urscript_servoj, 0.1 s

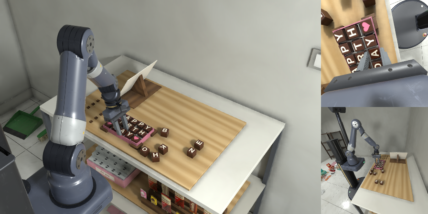R joints -20 35 106 -20 45 127, 408 72 50, 0 -26 -97, -100 2 -1, 33. Torso joints 520. Base. Camera -393 -717 1085, 62 46 -63, 59 -81 0
servoj([-0.3563, 0.6191, 1.8583, -0.3492, 0.7867, 2.2134])
rq_move(177)
set_torso([0.520])
set_base([0.000, 0.000, 0.0000])

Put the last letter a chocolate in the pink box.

servoj([-0.3564, 0.6127, 1.8592, -0.3468, 0.7900, 2.2113])
rq_move(151)
